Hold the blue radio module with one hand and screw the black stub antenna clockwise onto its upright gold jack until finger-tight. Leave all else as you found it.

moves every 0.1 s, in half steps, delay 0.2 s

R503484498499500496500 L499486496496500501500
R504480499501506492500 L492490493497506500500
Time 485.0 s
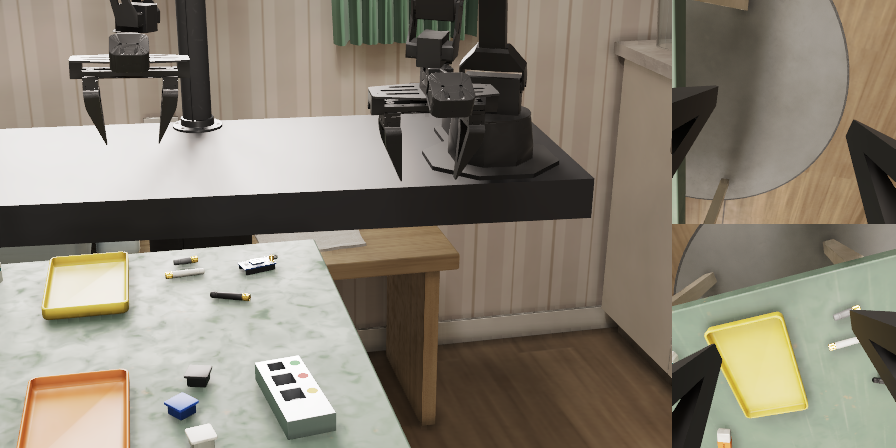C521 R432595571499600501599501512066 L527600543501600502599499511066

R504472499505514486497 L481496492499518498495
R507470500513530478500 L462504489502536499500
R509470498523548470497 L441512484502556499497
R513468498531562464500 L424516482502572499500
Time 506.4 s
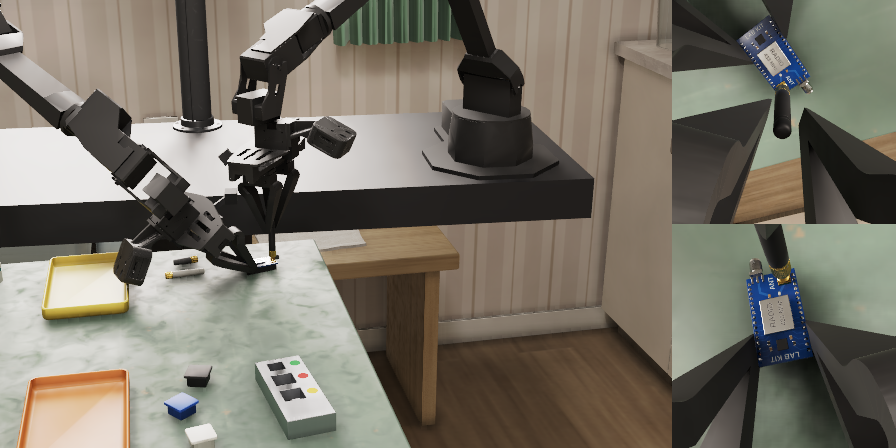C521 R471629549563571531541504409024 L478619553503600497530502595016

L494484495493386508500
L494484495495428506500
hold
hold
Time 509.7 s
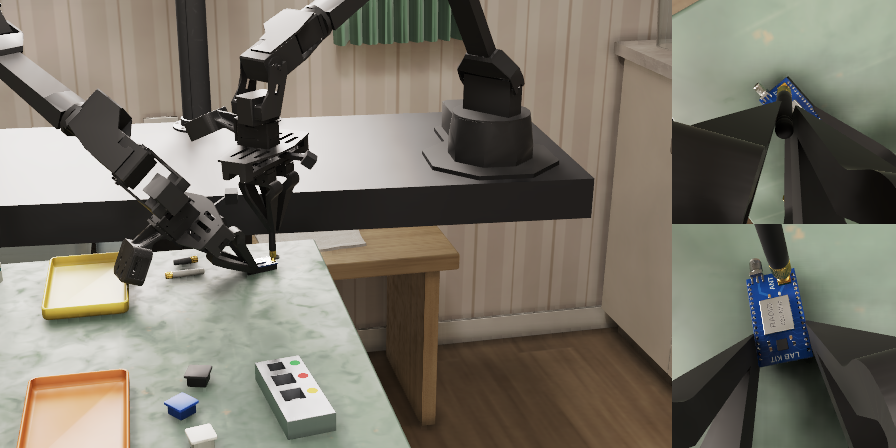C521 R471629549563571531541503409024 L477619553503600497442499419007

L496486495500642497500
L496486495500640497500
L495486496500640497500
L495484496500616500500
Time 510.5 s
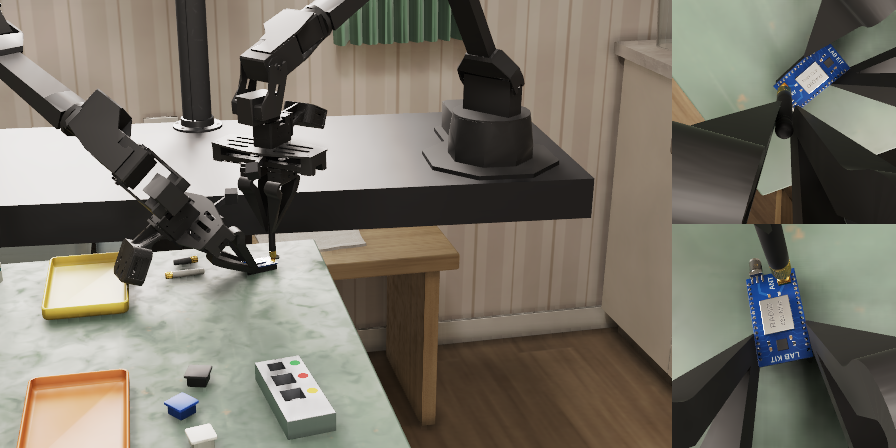C521 R471629549563571531541503409024 L478619553503600497417504555007

L495484496497502502509
hold
hold
L495484496497494502500
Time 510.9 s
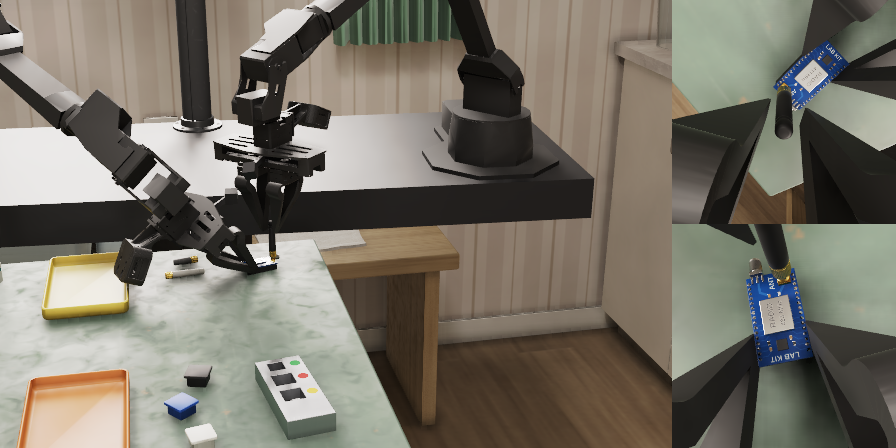C521 R471629549563571531541503409024 L478619553503600497418504557016

L495484496496454505500
L495486496495410506500
L495486496493374508500
L494486495493364508500
L495486496493360508500
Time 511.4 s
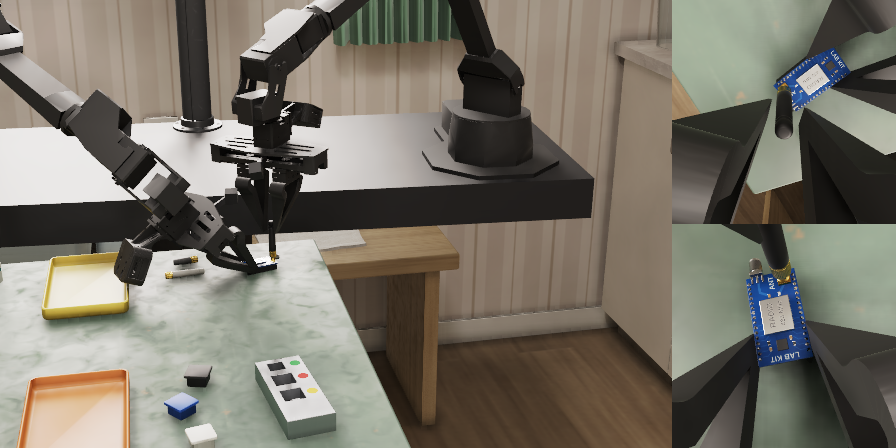C521 R471629549563571531541503409024 L478619553503600497408504538016

L495486496493362508500
L495486496494360509500
L495486496494360509500
L495486496496360508500
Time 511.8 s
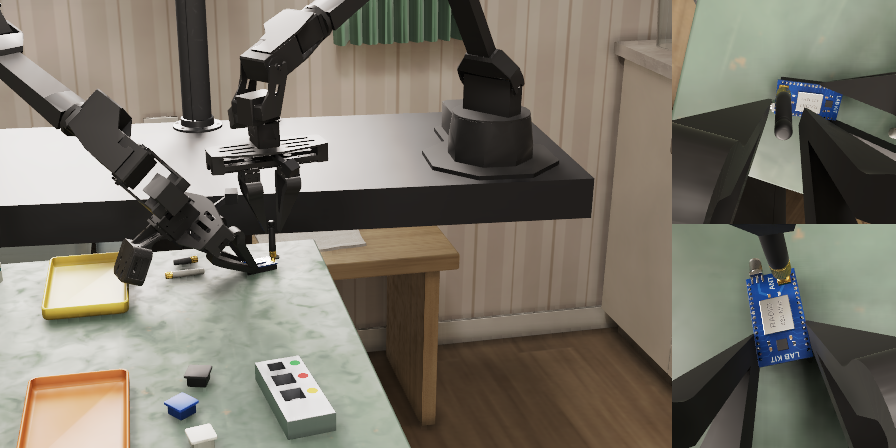C521 R471629549563571531541503409024 L478619553503600497409501458016

L495484496496360508500
L495484496495360506500
L496484495495360506500
L495484494493360508500
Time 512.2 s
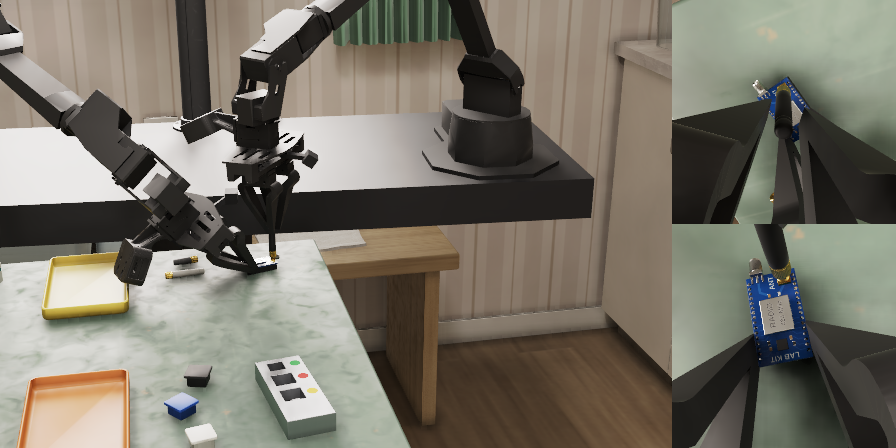C521 R471629549563571531541503409024 L477619553503600497470498405016

L494484495493360508500
L494484495493360508500
L494484495493360508500
L494484495493360508500
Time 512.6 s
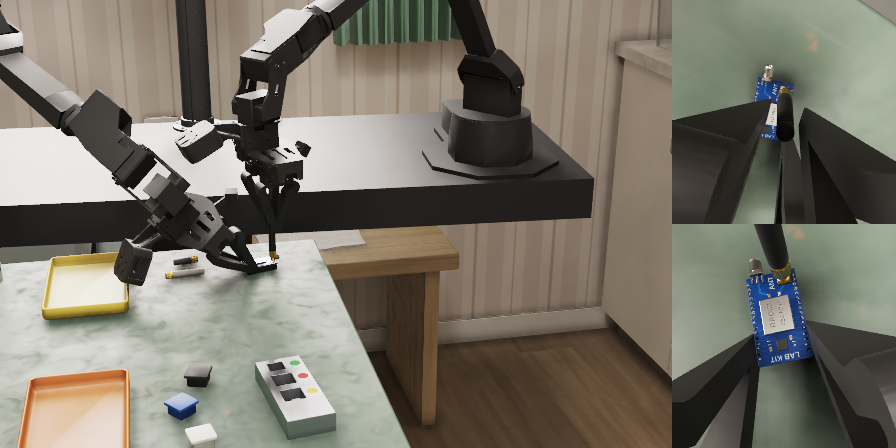C521 R471629549563571531541503409024 L478619553503600497551496414016

L494484495493360508500
L494484495493360508500
L494484495493360508500
L494484495493360508500
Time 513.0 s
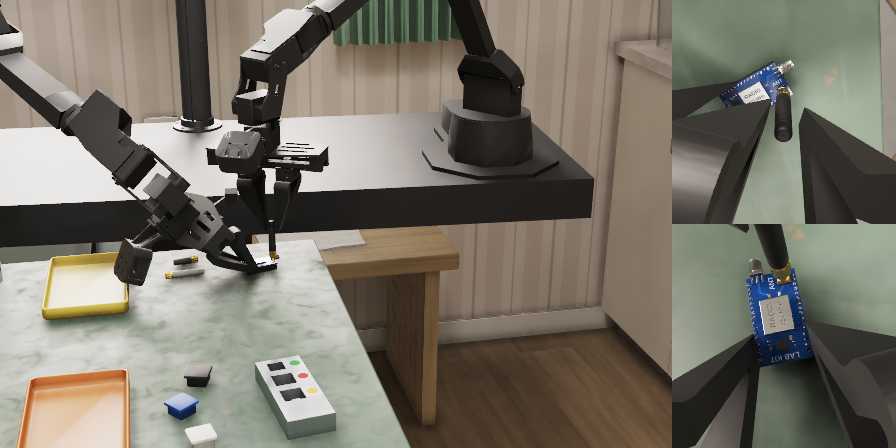C521 R471629549563571531541503409024 L478619553503600497598497480016

L495484494493360508500
L495484494493362508500
L495484494493362508500
L494484495493360508500
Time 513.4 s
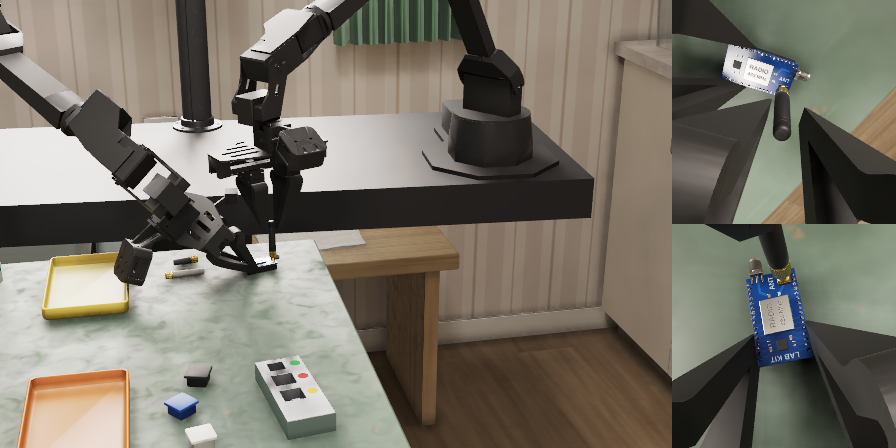C521 R471629549563571531541503409024 L478619553503600497580499560016

L494484495493360508500
L494484495493360508500
L494484495493368508500
L494484495495406506500
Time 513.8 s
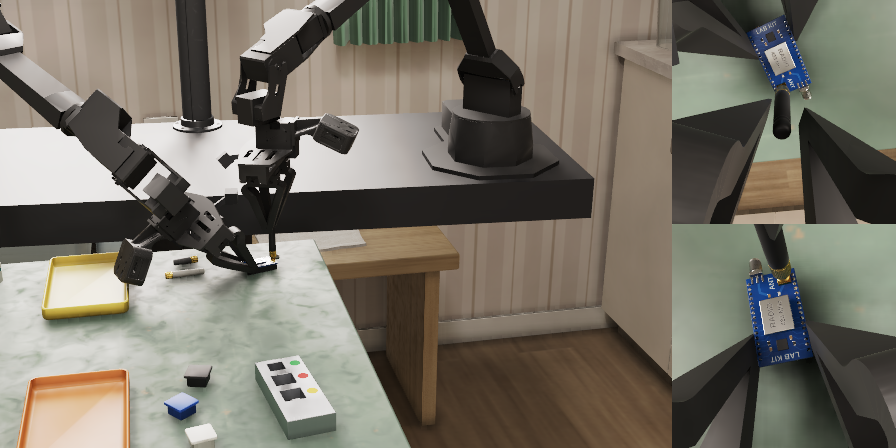C521 R471629549563571531541503409024 L478619553503600497510502599016

hold
L494484495495484504500
L494484495495496504484
hold
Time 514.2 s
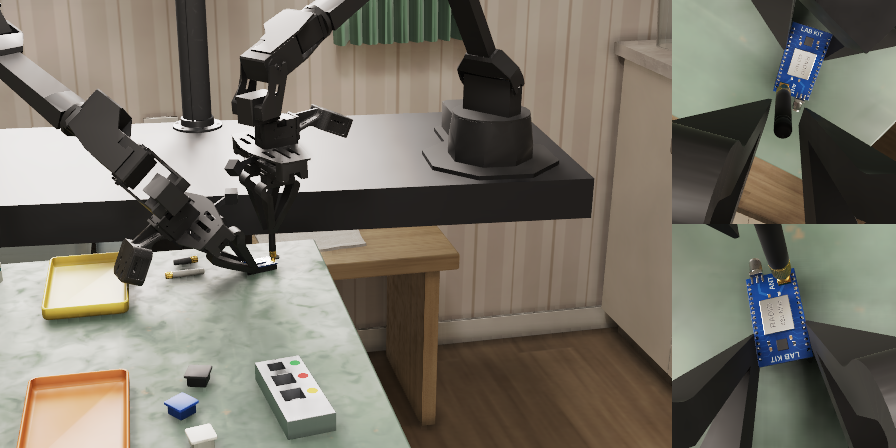C521 R471629549563571531541503409024 L478619553503600498451504587016

L494484495
hold
L494484495497508502500
L494484495497546502500
L494484495498592501500
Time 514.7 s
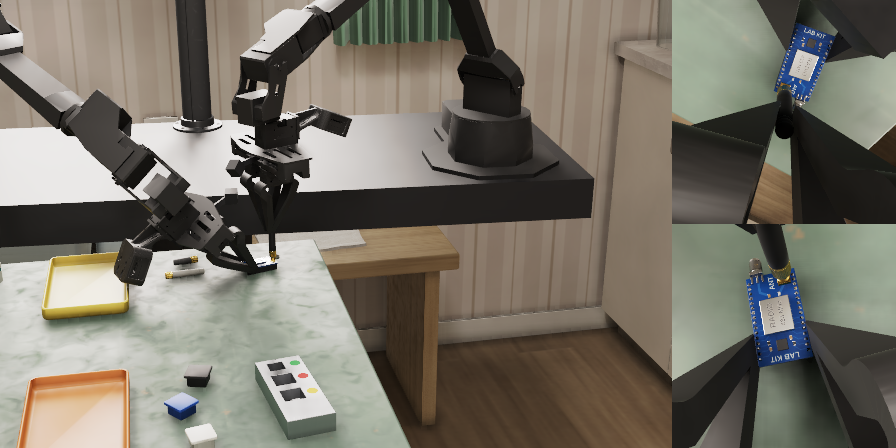C521 R471629549563571531541503409024 L478619553503600497450504586007

L494484495500626500500
L494484495500638500500
L494484495499640498500
L494484495499640498500
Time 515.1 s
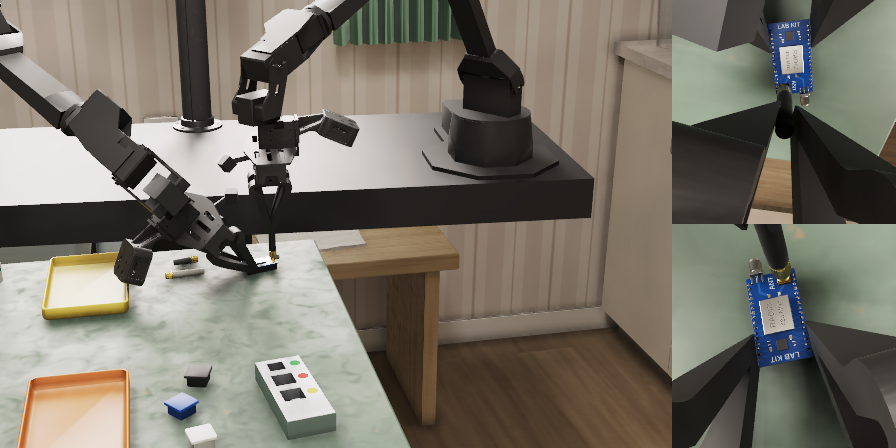C521 R471629549563571531541503409024 L478619553503600497500503600007

L494484495499640498500
L495484496500642497500
L495484496500642497500
L495484496500640497500
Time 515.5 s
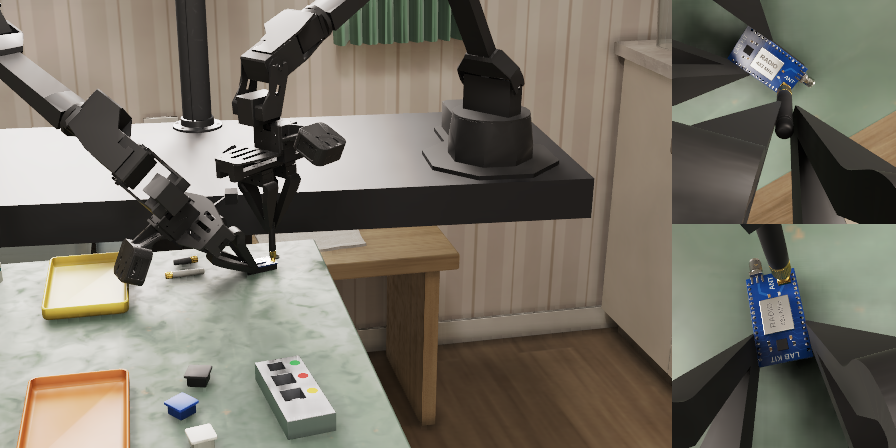C521 R471629549563571531541503409024 L478619553503600497574500568007

L495484496500640497500
L495484496500640497500
L495484496500642497500
L495484496500642497500
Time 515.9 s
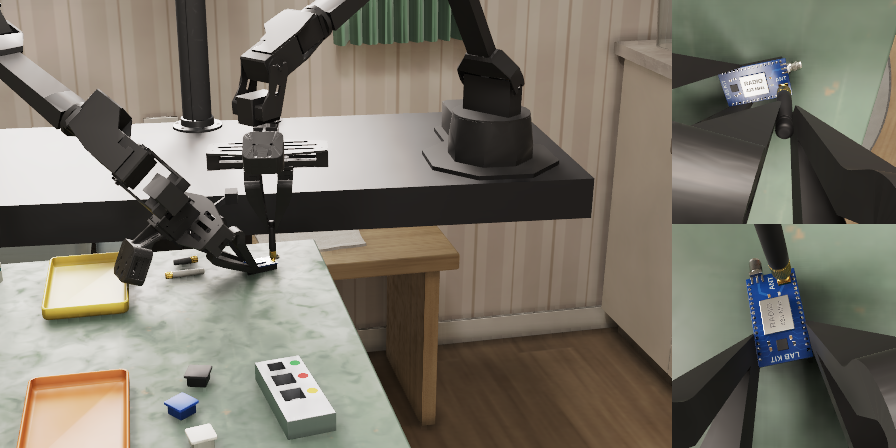C521 R471629549563571531541503409024 L478619553503600497600497490007

L495486496500640497500
L496484495500640497500
L496484495500640497500
L496484495500640497500
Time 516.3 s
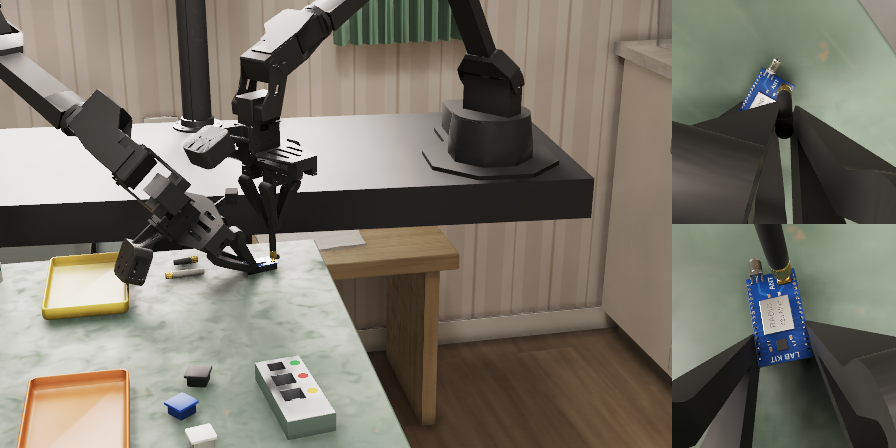C521 R471629549563571531541503409024 L478619553503600497560496420007

L496484495500640497500
L496484495500640497500
L495484494499642498500
L495484494499642498500
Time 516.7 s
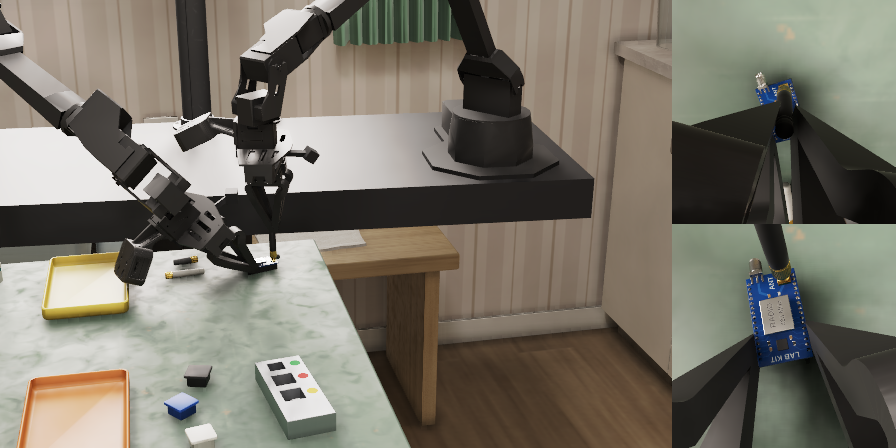C521 R471629549563571531541503409024 L478619553503600497481498402007

L495484494499642498500
L495484494499640498500
L495484494499640498500
L495484494499640498500
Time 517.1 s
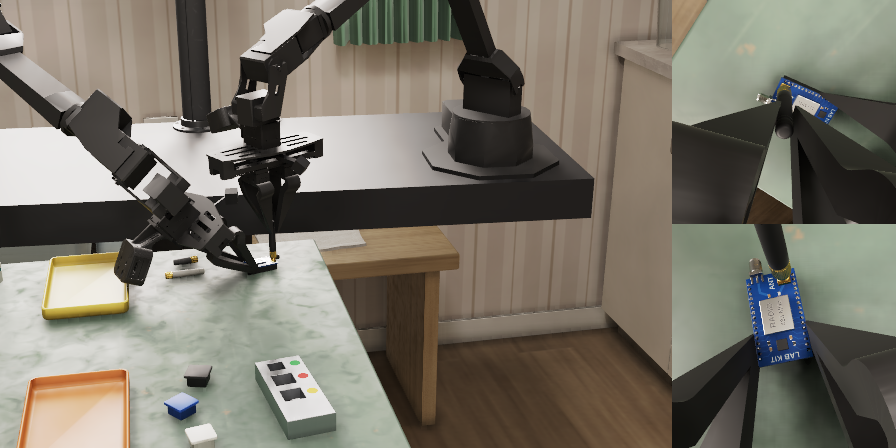C521 R471629549563571531541503409024 L478619553503600497414501449007

L495484494499640498500
L495484494499632498500
L495484494500594500500
L495484494498550501500
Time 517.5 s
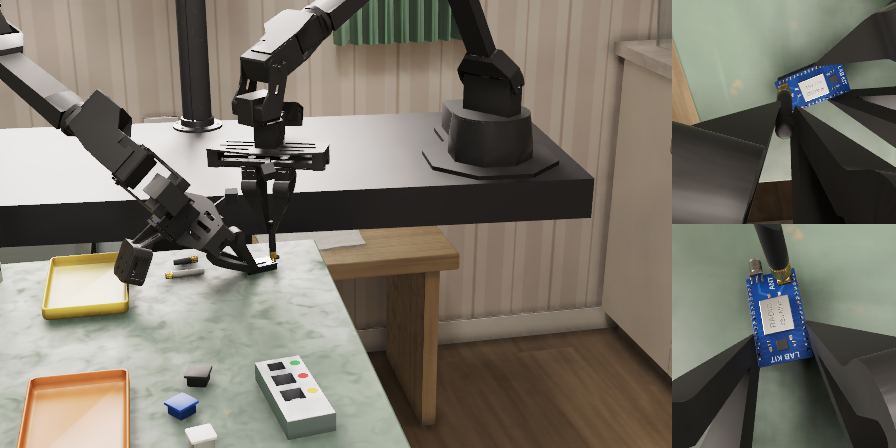C521 R471629549563571531541503409024 L478619553503600497404504529007

hold
hold
L495484494497500502510
L495484494497500502509
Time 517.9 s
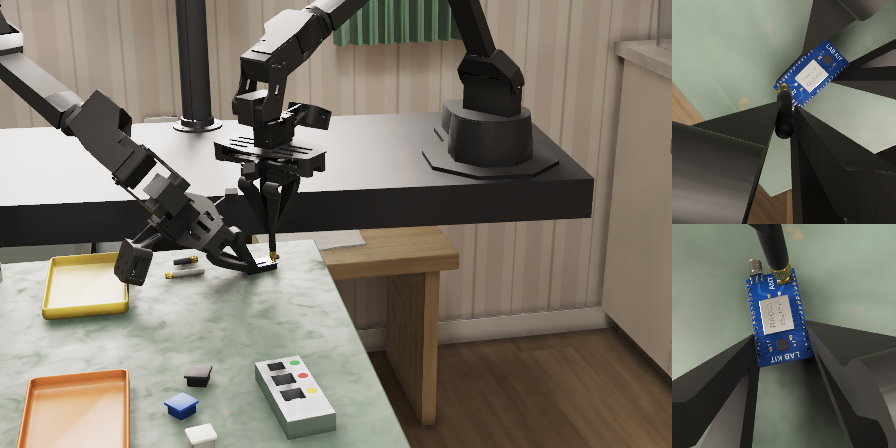C521 R471629549563571531541503409024 L478620553503600497418504557007

hold
hold
L495484494495494504500
L494484495496454505500
L494484495495410506500
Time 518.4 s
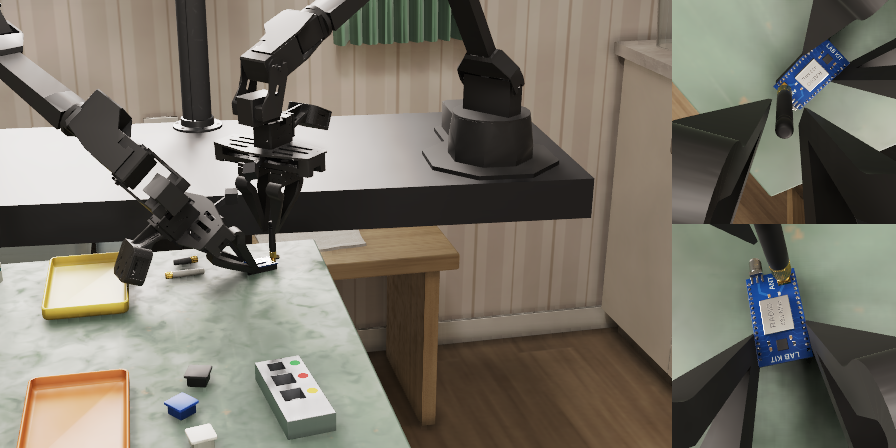C521 R471629549563571531541503409024 L478619553503600497418504557016

L494484495493374508500
L495484494493362508500
L495484494493360508500
L495484494493360508500
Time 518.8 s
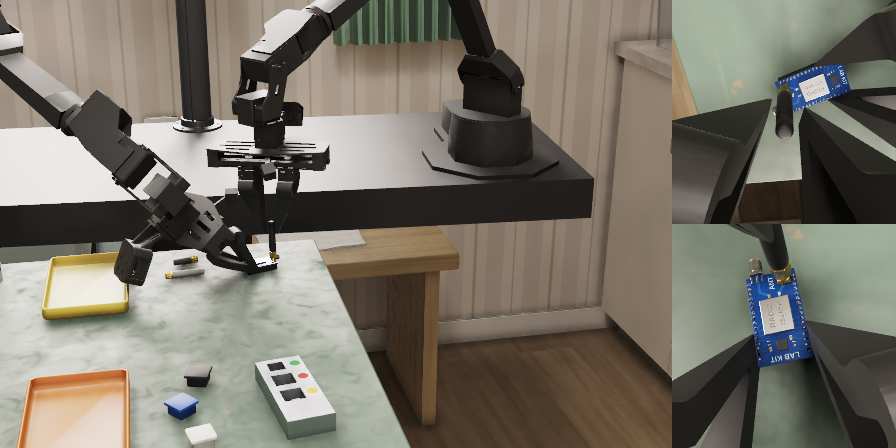C521 R471629549563571531541503409024 L478619553503600497400503509016

L494484495493360508500
L494484495493360508500
L494484495493360508500
L494482495493362508500
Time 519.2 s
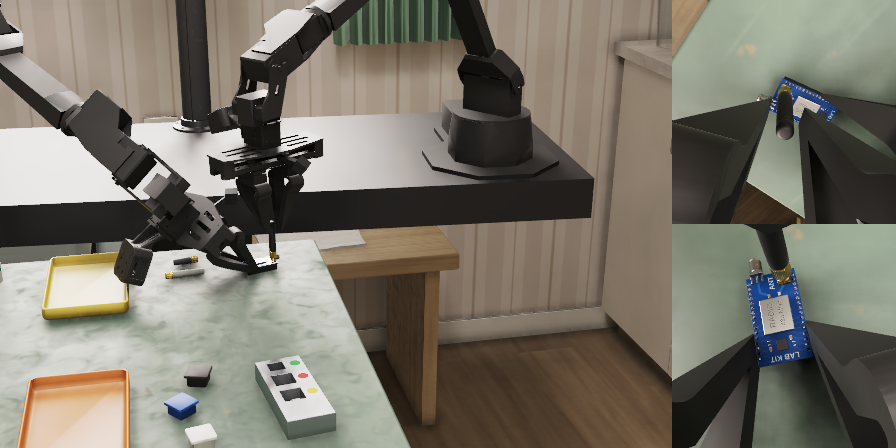C521 R471629549563571531541503409024 L478619553503600497427500432016

L494482495493362508500
L494482495493360508500
L494482495493360508500
L494484495493360508500
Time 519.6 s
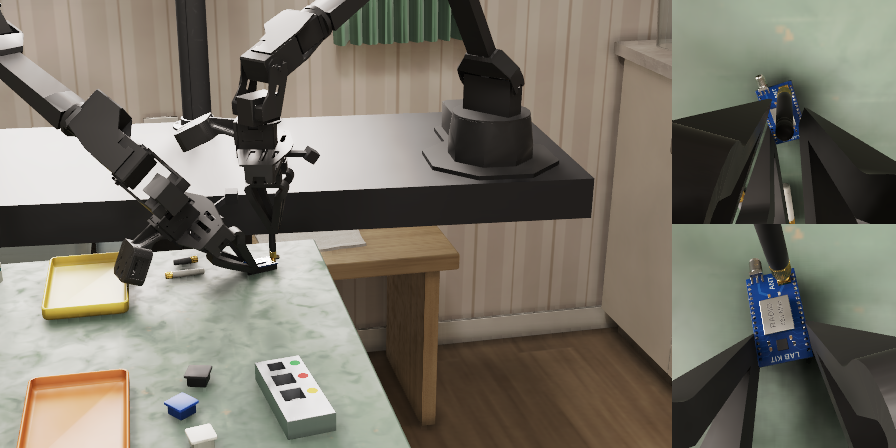C521 R471629549563571531541503409024 L478619553503600497501497400016

L494484495493360508500
L494484495493360508500
L494484495493360508500
L494484495493362508500
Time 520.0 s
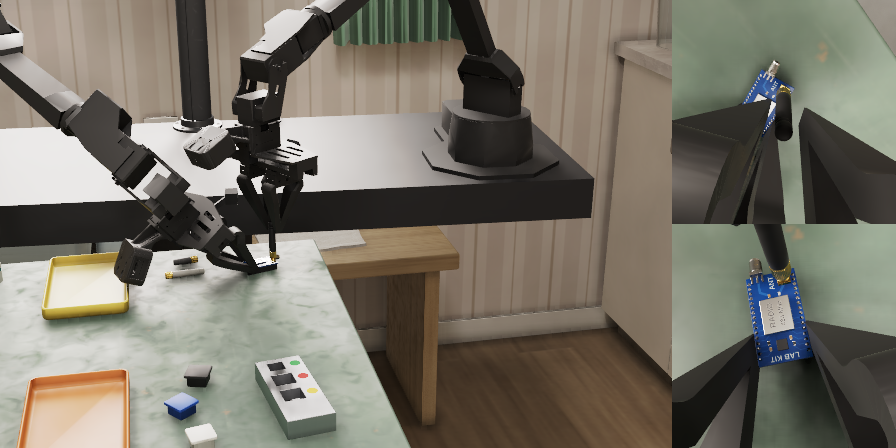C521 R471629549563571531541503409024 L478619553503600497575496434016

L494484495494362509500
L494484495494360509500
L492484496494360509500
L494484495493360508500
